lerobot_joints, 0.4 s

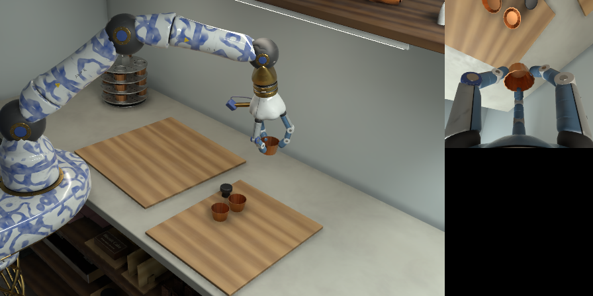R joints 31 45 -21 59 19 70 -56, 530 -403 230, 14 -6 -99, 99 10 14, 42, tips 0 -28 146, 25 15 146, -26 15 146. Torso joints 572. Base. Camera -432 -1159 917, 62 60 -50, 71 -70 4
{"j1.pos": 31.4, "j2.pos": 44.7, "j3.pos": -20.6, "j4.pos": 59.0, "j5.pos": 18.9, "j6.pos": 70.5, "j7.pos": -56.1, "grip.pos": 30, "thumb_x.pos": 0.0, "thumb_y.pos": -28.3, "thumb_z.pos": 145.8, "index_x.pos": 25.5, "index_y.pos": 14.5, "index_z.pos": 145.8, "middle_x.pos": -25.7, "middle_y.pos": 14.8, "middle_z.pos": 145.9, "t1.pos": 572.2, "forward.pos": 0.0, "left.pos": 0.0, "turn_left.pos": 0.0}

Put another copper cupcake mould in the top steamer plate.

{"j1.pos": 31.3, "j2.pos": 44.6, "j3.pos": -20.6, "j4.pos": 59.2, "j5.pos": 18.8, "j6.pos": 70.4, "j7.pos": -56.1, "grip.pos": 19, "thumb_x.pos": 0.0, "thumb_y.pos": -19.6, "thumb_z.pos": 142.6, "index_x.pos": 13.5, "index_y.pos": 7.6, "index_z.pos": 140.9, "middle_x.pos": -13.6, "middle_y.pos": 8.5, "middle_z.pos": 141.5, "t1.pos": 572.2, "forward.pos": 0.0, "left.pos": 11.9, "turn_left.pos": 0.0}
